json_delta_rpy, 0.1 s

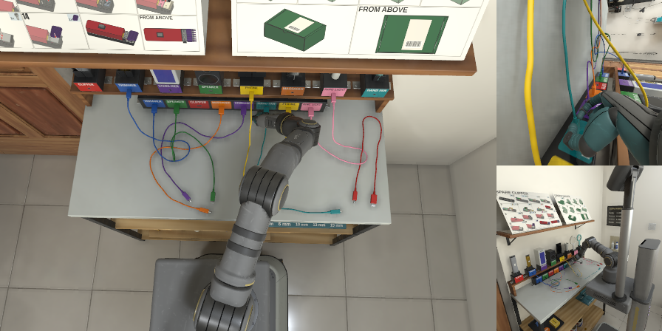R 628 -91 31, 71 1 -70, -3 100 -1, 6, tips 19 25 91, 16 50 93, 5 38 53. Base. Camera 117 -52 1145, 29 1 -96, 2 -100 0

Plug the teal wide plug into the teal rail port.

{"arm": {"position": {"x": -2.6, "y": 0.1, "z": -0.5}, "grip": 0.11, "thumb": {"thumb_x": 0.0, "thumb_y": -1.0, "thumb_z": 0.1}, "index": {"index_x": 0.0, "index_y": 1.2, "index_z": 0.2}}}
